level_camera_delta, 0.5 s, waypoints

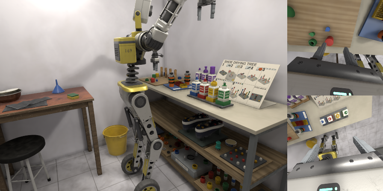R 394 -114 1239, 0 100 0, 37 0 -93, 110. L 108 304 1868, 1 100 0, 30 0 -95, 56. Base. Camera 1231, -1 30 96, 100 4 0

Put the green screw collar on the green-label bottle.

R500500500 L414575588500429500500 B500500500
